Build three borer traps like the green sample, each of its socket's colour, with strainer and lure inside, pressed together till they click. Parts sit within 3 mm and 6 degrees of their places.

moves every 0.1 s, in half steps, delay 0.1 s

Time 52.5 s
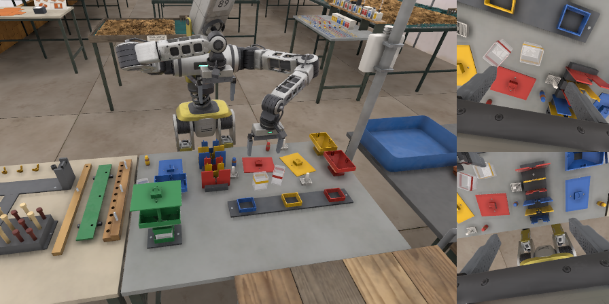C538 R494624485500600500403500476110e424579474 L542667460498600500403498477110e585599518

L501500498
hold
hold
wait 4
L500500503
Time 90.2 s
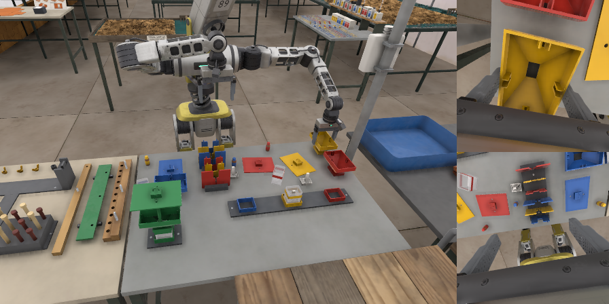C538 R494623485500600500403500476110e424579474 L626697527500600500401500483089e604611587

L493414487499508502500
L485420471500514500500
L474434455501522498500
L460454434500534500500
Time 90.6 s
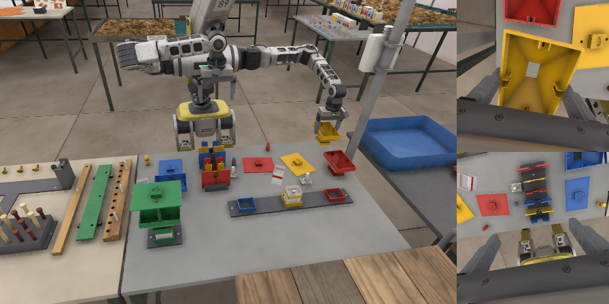C538 R494623485500600500403500476110e424579474 L624680522500600499400499491089e603610591

L450472418500542500500
L446486410500546500500
L445492407500546500500
L444496406500546500500
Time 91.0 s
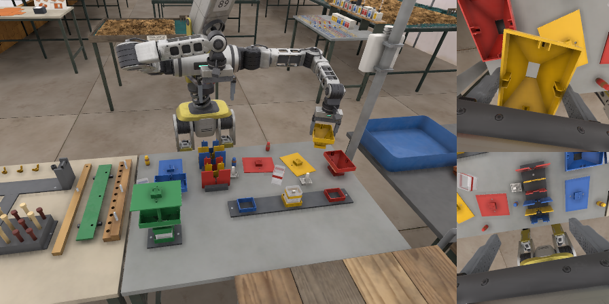C538 R494623485500600500403500476110e424579474 L613675504500600500403500523089e606610578

L444498406500548500500e499494406
Re497496500 L444498406499548502500e492490405
L444498406497548500500
L444498406498548499500
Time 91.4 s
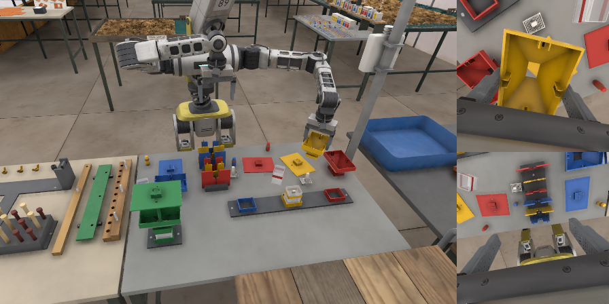C538 R494623485500600500403500476110e424578474 L601674484499600500417499556089e605609558

L444498406498548499500
L444498406500546500500
L444498406500546500500
L444498406497548500500
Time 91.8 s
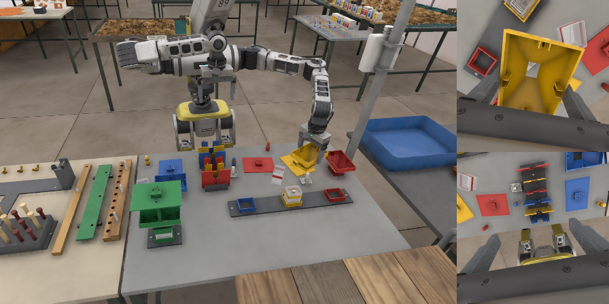C538 R494623485500600500403500476110e424578474 L588674463499600501442499582089e599610537

L445500407497548500500e439500412
L449506412498544499500
L455510424498538499500
L469520448498526499500
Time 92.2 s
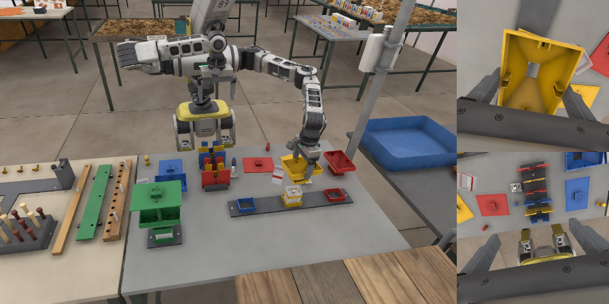C538 R494623485500600500403500476110e424579474 L576675444499600500473499596089e585611517

L485524471498514499500
L494516488
L498504496499502502500
hold
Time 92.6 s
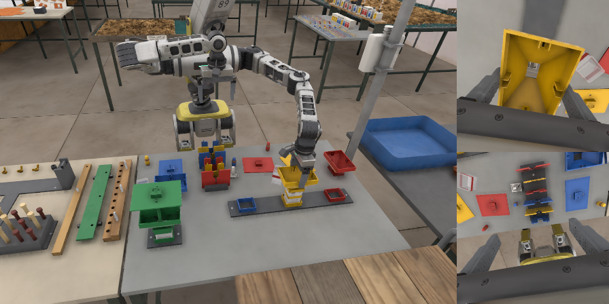C538 R494623485500600500403500476110e424579474 L573678438500600500483500599089e576614510

hold
L503502502501498498500
L504506501
L503514500
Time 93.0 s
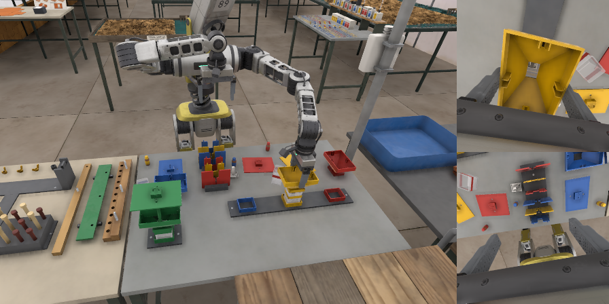C538 R494623485500600500403500476110e424579474 L573679438500600500483500598089e577614510

L502520501
L502520501
L500518500
L500518500
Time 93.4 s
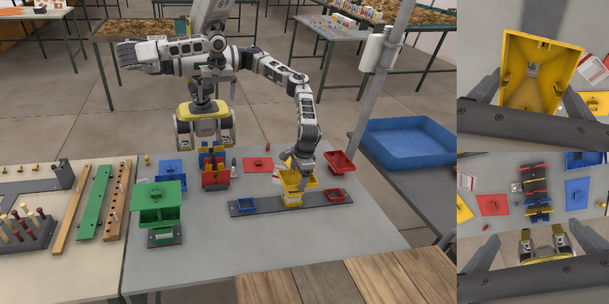C538 R494623485500600500403500476110e424579474 L574683438500600500483500598089e576616510

L500516500
L500522500
L500530500
R502502497 L500536500
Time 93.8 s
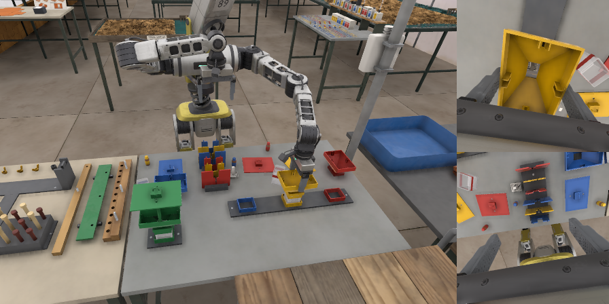C538 R494623485500600500403500476110e424579474 L573684438500600500482500598089e575617509

L502542501
L502542501
L502540501
L502532501
L502520501
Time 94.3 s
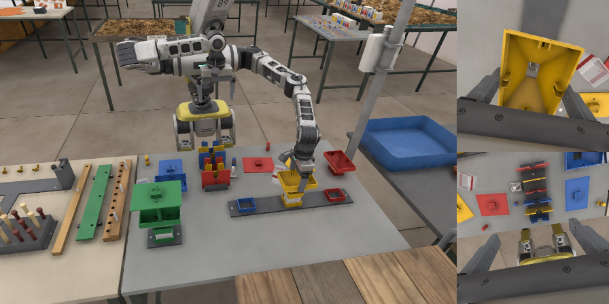C538 R494623485500600499403500476110e424579474 L573684438500600500482500598089e574617509

L502510501
L502500501
L502498501500500500500
hold
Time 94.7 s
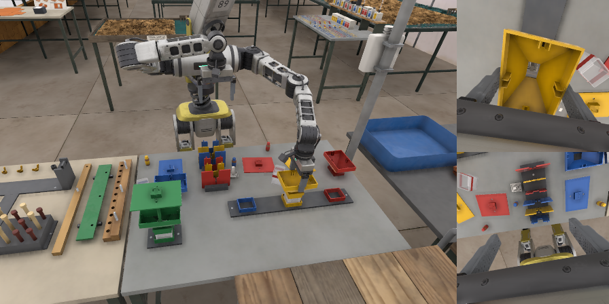C538 R494623485500600500403500476110e424579474 L573684438500600500482500598089e576617509

hold
hold
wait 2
L501498498
hold
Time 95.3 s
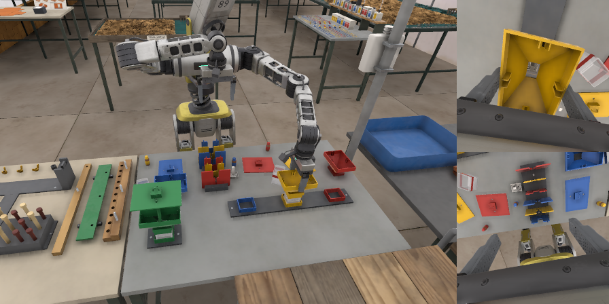C538 R494623485500600500403500476110e424579474 L574684438500600500482500598089e576617510

hold
hold
R480490497
R456480494
R435470493
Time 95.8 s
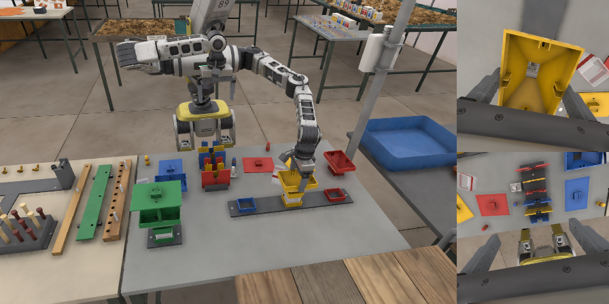C538 R493622484500600500403500476110e422579474 L574684438499600500482500598089e575617509

R422462493
R413458491
R409458490e414482532
R409456490e413478541
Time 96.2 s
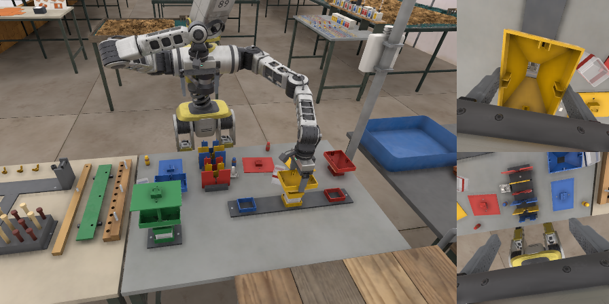C538 R477614483500600500403500476110e407578477 L574684438500600500482500598089e575617509

R409456490e419480546
R409456490e422482551
R409456490e427482558
R409456490e434482563
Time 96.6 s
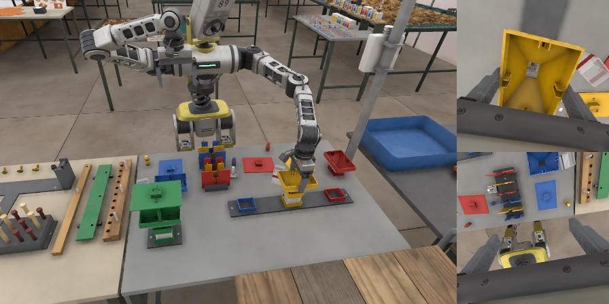C538 R457605480501600500403500476110e389574487 L574684438500600500482500598089e575617509

R409456490e441486563
R412456490e450496555
R412458490e457494558
R421462492e467480565 L502500501501500498500
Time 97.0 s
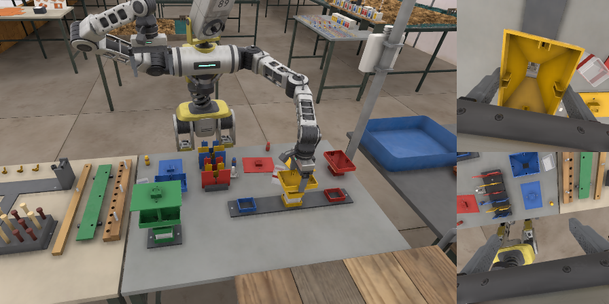C538 R437595479501600500403501476110e375572500 L574684438500600500482500598089e575617509

R434466494e477472566
R452476496e488474551
R468486496e494482534
R485492496e499490517
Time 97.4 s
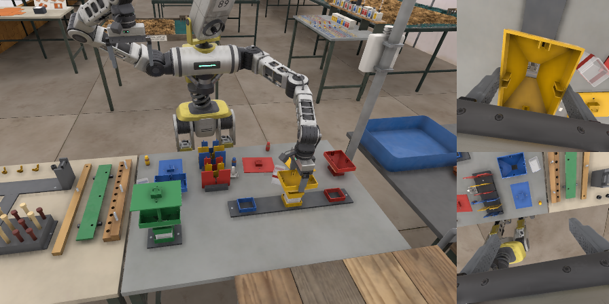C538 R422588477501600500403501476110e370567513 L574684438500600500482500598089e575617509

hold
R500500500
hold
L500498500500500500515
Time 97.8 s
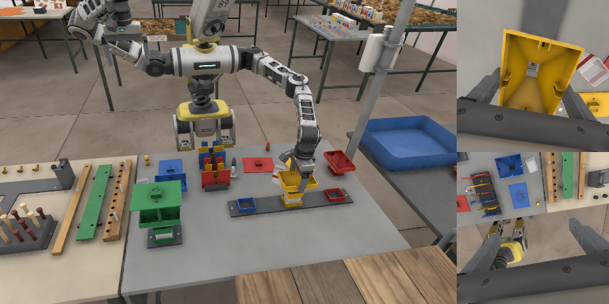C538 R420587477500600500403500476110e369566516 L574684438500600500482500598089e575617509

hold
L500498500
hold
hold
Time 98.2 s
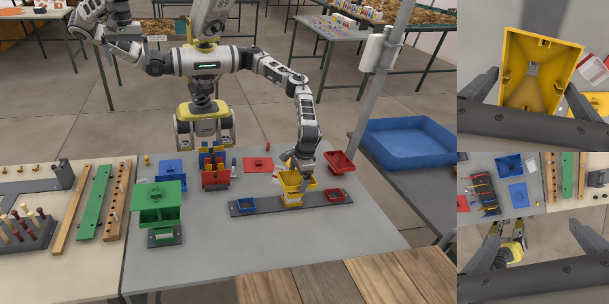C538 R420587477500600500403500476110e369566516 L574683438499600500482500598104e576617509

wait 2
L500498500
L500492500
L499474502e506478502
L496456505
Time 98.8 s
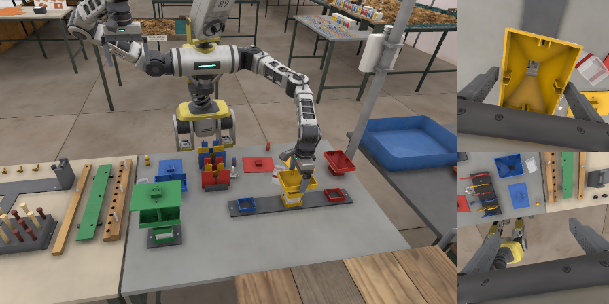C538 R420587477500600500403500476110e369566515 L574682438500600500482500598104e576616509

L483450512498498499500
L464456523
L442470539
L424482552
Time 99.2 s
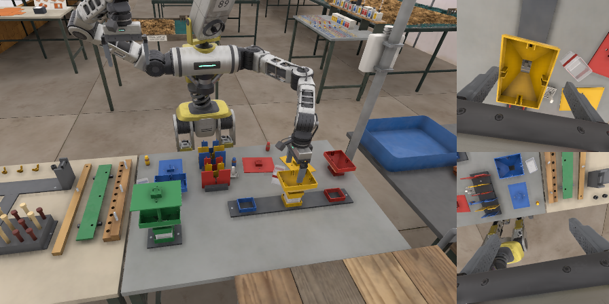C538 R420587477500600500403500476110e369566515 L568672442500600499482501598104e580610512

L413492559
L409498561
L408504563e507490508
L408506563
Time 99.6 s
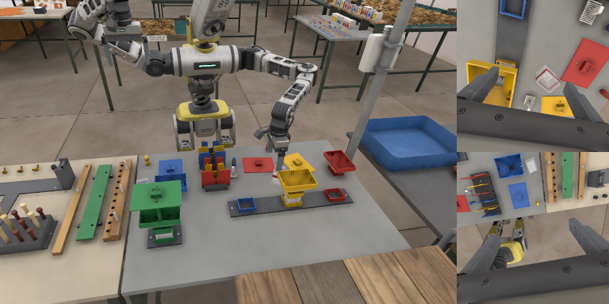C538 R420587477500600500403500476110e369566515 L549671455501600499482501598104e585608517

L408508563
L408508563
L409510561
L409510561
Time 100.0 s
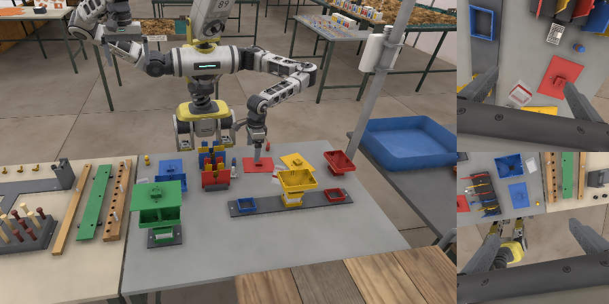C538 R420587477500600500403500476110e370566515 L530672469500600499482501598104e584607516

L408512563
L408512563e459504465
L409510561e453502463
L411510560e442506460
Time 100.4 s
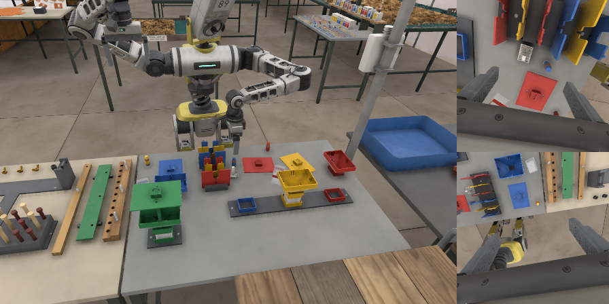C538 R420587477500600500403500476110e369566515 L510675483500600499482501598104e577608510

L413510559e438508462
L420508554
L436506544
L454504530
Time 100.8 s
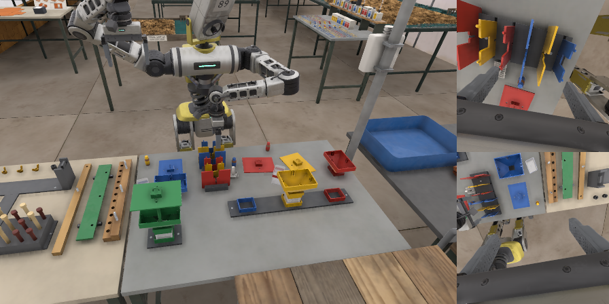C538 R420587477500600500403500476110e369566515 L492677495500600499482501598104e564610502

L477502517
hold
L500500500
hold
hold
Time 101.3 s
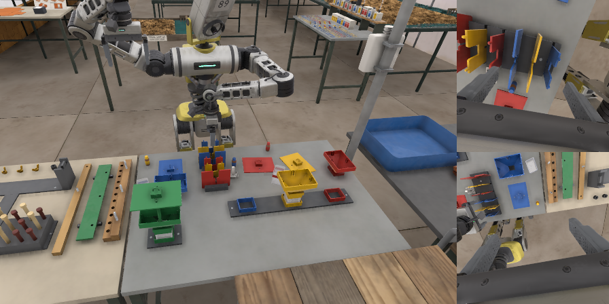C538 R420587477500600500403500476110e369566515 L487677498500600500482500598104e559611500

hold
hold
L498502499
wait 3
L500506500501502498460
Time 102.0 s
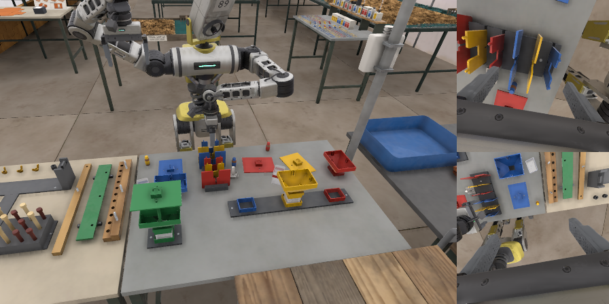C538 R420587477500600500403500476110e369566515 L487677498500600500482500598104e559611500

L500514500503502500460
L502518501502500501460
L502516501
L502516501
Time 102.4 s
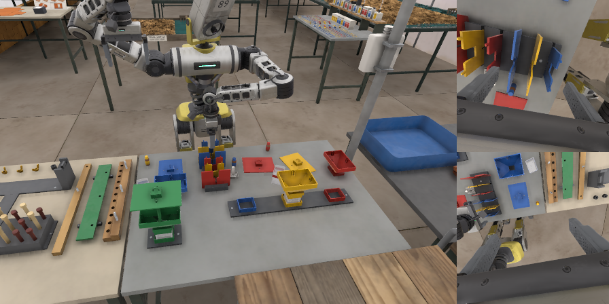C538 R420587477500600500403500476110e369566515 L487680498500600501482499598104e558613500

L500516500500502500460
L500518500500502500460
L499518502500500500462
L499516502
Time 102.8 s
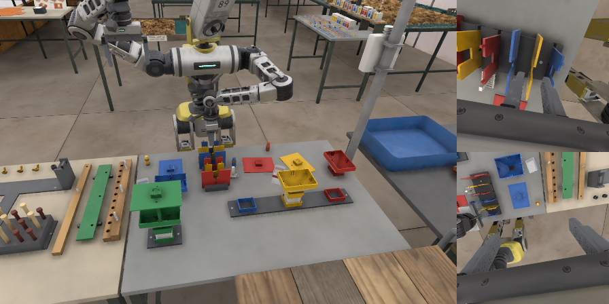C538 R420587477500600500403500476110e369566515 L487684498500600501483499599020e558615500

L500518500
L500524500
L500534500
L502544501
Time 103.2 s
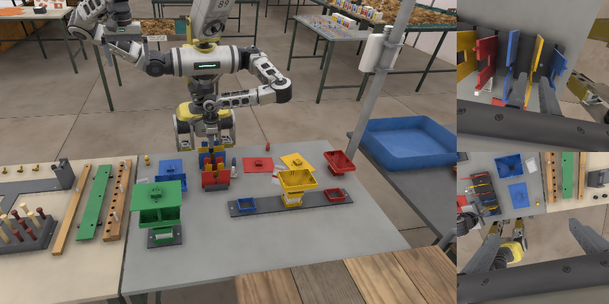C538 R420587477500600500403500476110e369566515 L487689498500600501483499599020e558617500

L500552500
L500550500e492522501
L500544500
L500534500
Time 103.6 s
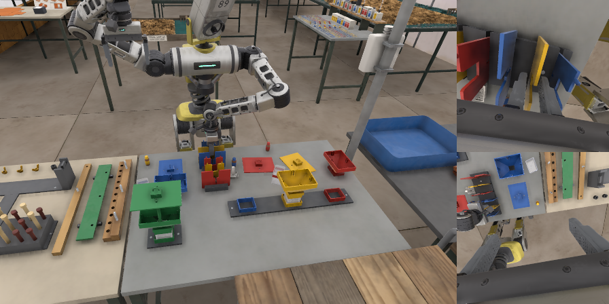C538 R420587477500600500403500476110e369566515 L488699498500600501483499598020e557623500

L500526500
L500514500
hold
hold
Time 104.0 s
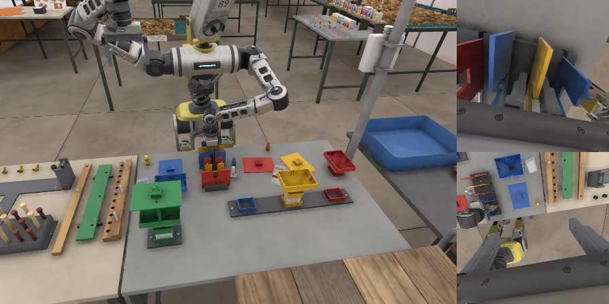C538 R420587477500600500403500476110e369566515 L487704498500600501483499599020e556626501

L500500500498500499480
hold
L500498500500500500500
hold
hold
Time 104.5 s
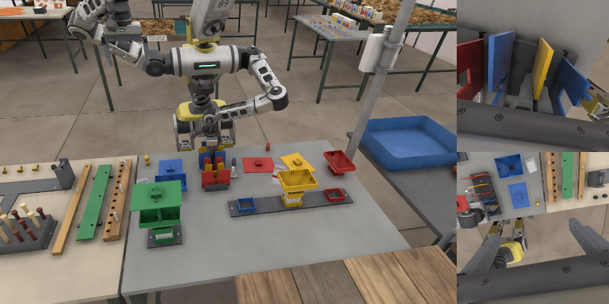C538 R420587477500600500403500476110e369566515 L487704498500600500483500599003e556626500

L500500500
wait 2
L500478500
L500454500497500500500
L500428500
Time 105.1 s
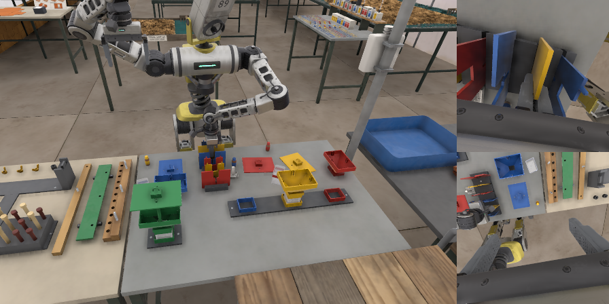C538 R420587477500600500403500476110e369566515 L487700498500600500483500599003e556625500

L503412500500500500500
L511408493
L524414486e529444508
L543428470
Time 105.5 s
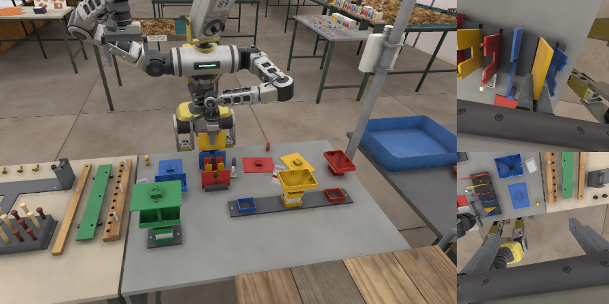C538 R420587477500600500403500476110e369566515 L489682497500600499483501599003e559615500

L561444457
L576462448
L585474442
L587482441
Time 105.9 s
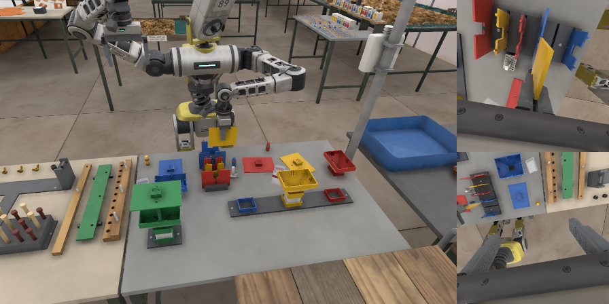C538 R420587477500600500403500476110e369566515 L503671488500600500483500599003e571607506

L588484439
L588486439
L588486439e531488529
L585484439
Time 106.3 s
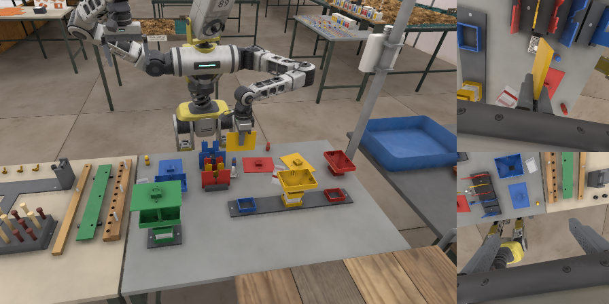C538 R420587477500600500403500476110e369566515 L522668474500600500483500599003e581606514

L585484439
L588486439
L588488439
L587488441
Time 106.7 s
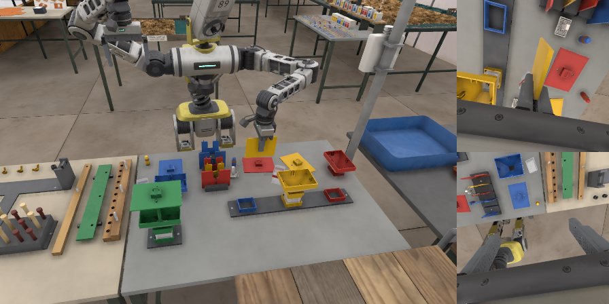C538 R420587477500600500403500476110e369566516 L541664461500600500483500598003e585605518

L587488441
L588492439
L585498439e479498478
L578506444
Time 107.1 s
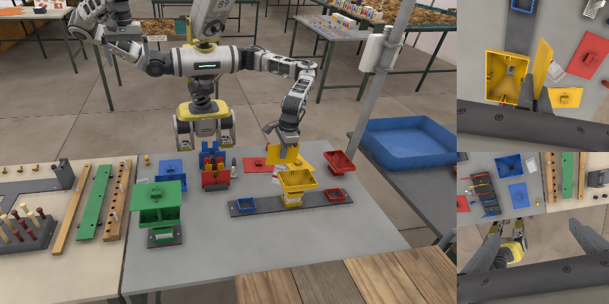C538 R420587477500600500403500476110e369566516 L561662448499600500483500598003e584605517

L566512450
L543522467
L523526483
L509518492
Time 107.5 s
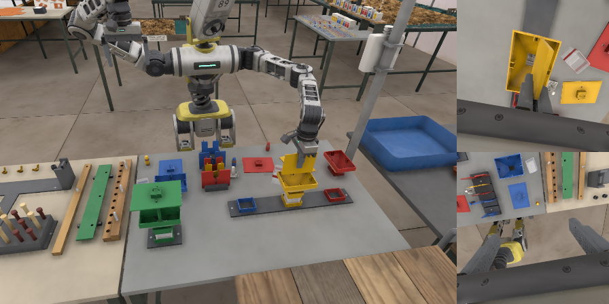C538 R420587477500600500403500476110e369566515 L573665439500600500483500598003e578607511

hold
L498500499
hold
L500502500
L499506502
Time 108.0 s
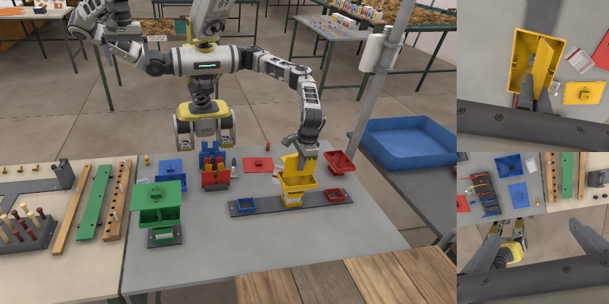C538 R420587477500600500403500476110e369566515 L574667438500600500483501599003e577608510

L499510502502498501500
L499512502
L500516500
L500520500
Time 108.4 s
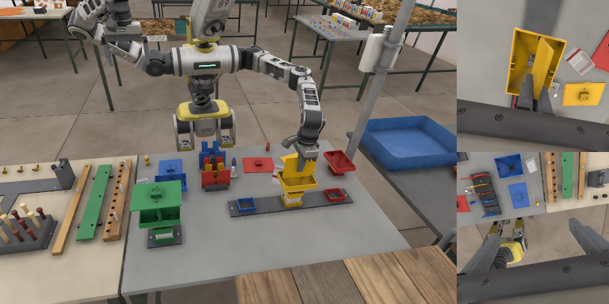C538 R420587477500600500403500476110e369566515 L573669438500600500482500598003e577609510

L500524500
L498520499
L498516499
L500508500
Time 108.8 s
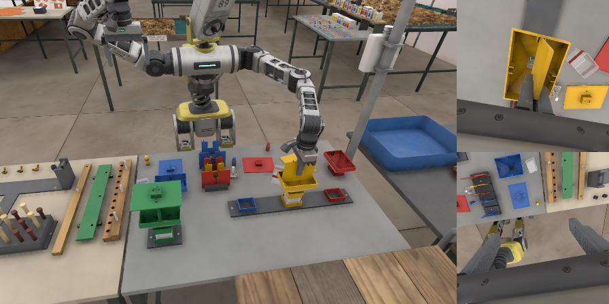C538 R420587477500600500403500476110e369566515 L573674438500600500482500598003e577612510

hold
hold
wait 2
L500502500500500500540
L500500500500500500540
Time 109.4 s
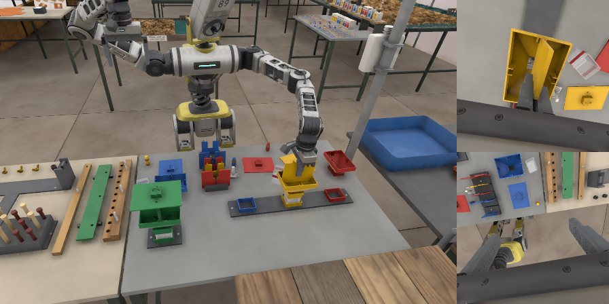C538 R420587477500600500403500476110e369566515 L573674438500600500482500598003e577612510

L500500500500500500540
L500498500500500500540
L500498500500500500540
L500500500500500500524
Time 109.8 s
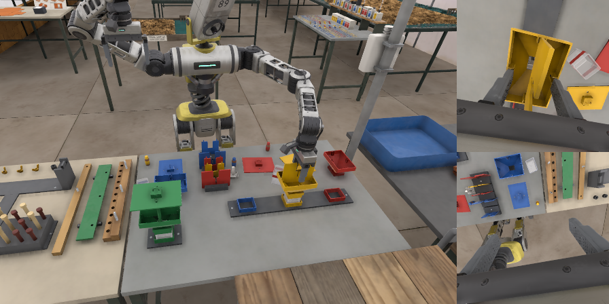C538 R420587477500600500403500476110e369566515 L573674438500600500482500598076e577612510

hold
hold
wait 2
L499498502
L497496500
